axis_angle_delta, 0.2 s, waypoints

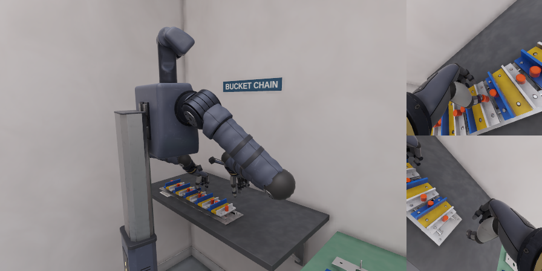R 349 -64 148, 0 0 -100, 90 43 1, 17, tips 15 24 124, 15 70 126, 6 43 74, -10 40 66, -22 39 59. L 317 210 74, 2 0 -100, -98 -19 -2, 18, tips 15 -23 125, 16 -69 125, 6 -44 74, -10 -40 66, -22 -39 60. Base. Camera -322 -890 617, 50 85 -18, 86 -51 -2

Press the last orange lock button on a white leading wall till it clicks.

right position: -0.1 0.0 0.1; gripper: 1.7; thumb: 0.0 0.0 0.1; index: 0.0 0.0 0.0; middle: 0.0 0.1 0.0; ring: 0.0 0.0 0.0; little: 0.1 0.0 0.0
left position: 0.0 0.0 1.0; rotation: 0.38 -0.92 0.03 0.7; gripper: 2.0; thumb: 0.0 0.1 0.0; index: 0.0 0.1 0.0; middle: 0.0 0.0 0.0; ring: 0.0 0.0 0.0; little: 0.0 0.0 0.0
base: 0.0 0.0 0.0
